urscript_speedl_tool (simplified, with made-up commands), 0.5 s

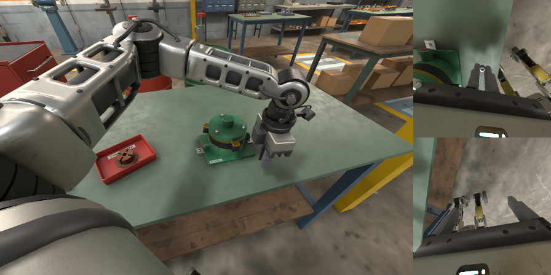R 347 204 46, 0 100 0, 83 0 -56, 110. L 157 355 292, 1 100 0, 10 0 -100, 12. Base. Head 34 43. Camera 1271, 0 68 73, 100 0 0

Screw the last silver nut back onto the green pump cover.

right: speedl(in_tool([0.000, 0.000, 0.000, 0.00, 0.00, 0.00]), a=5)
right: rq_move(0)
left: speedl(in_tool([-0.020, -0.073, -0.111, -0.01, 0.00, -1.85]), a=5)
left: rq_move(255)
set_base([0.000, 0.000, 0.000])
set_head([0.00, 0.00])
